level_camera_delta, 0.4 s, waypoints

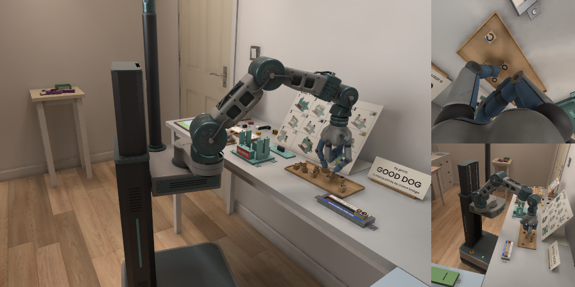R 436 460 1001, 0 100 0, -65 0 76, 26, tips 0 -22 157, -23 0 94, 0 22 158, 16 0 122. Base. Camera 528, 1 36 93, 100 -2 0

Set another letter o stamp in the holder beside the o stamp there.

R495537493500500500501t500499500i499500504m500500500r508500484 B500500500
